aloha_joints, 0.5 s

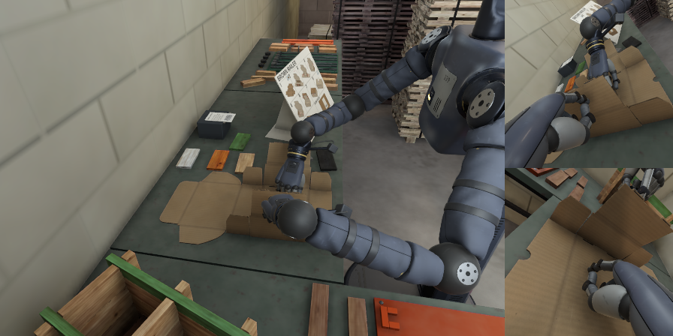R joints 44 11 -62 85 56 -59 -19, 486 105 825, 1 7 -100, 24 97 7, 0, tips 33 78 95, 29 110 121, 6 40 64, -10 38 59, -22 37 55. L joints 20 43 1 92 90 -90 -61, 497 316 929, 8 -22 -97, -31 92 -23, 0, tips 32 -78 94, 28 -111 121, 5 -40 64, -10 -38 59, -22 -38 54. Torso joints 711. Base. Camera 454 913 1528, 16 -80 -58, -99 -17 -4
[0.351, 0.744, 0.022, 1.598, 1.563, -1.576, -1.071, 0.00, 0.032, -0.078, 0.094, 0.028, -0.111, 0.121, 0.005, -0.040, 0.064, -0.010, -0.038, 0.059, -0.022, -0.038, 0.054, 0.767, 0.191, -1.086, 1.486, 0.981, -1.028, -0.339, 0.00, 0.033, 0.078, 0.095, 0.029, 0.110, 0.121, 0.006, 0.040, 0.064, -0.010, 0.038, 0.059, -0.022, 0.037, 0.055, 0.711, 0.000, 0.000, 0.000]

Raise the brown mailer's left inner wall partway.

[0.501, 0.825, 0.029, 1.358, 1.629, -1.701, -1.194, 0.00, 0.032, -0.078, 0.094, 0.029, -0.109, 0.122, 0.005, -0.040, 0.064, -0.009, -0.037, 0.059, -0.022, -0.038, 0.054, 0.775, 0.174, -1.105, 1.459, 0.963, -1.051, -0.330, 0.00, 0.033, 0.078, 0.095, 0.030, 0.107, 0.123, 0.006, 0.040, 0.064, -0.009, 0.037, 0.059, -0.022, 0.037, 0.055, 0.710, 0.000, 0.000, 0.000]
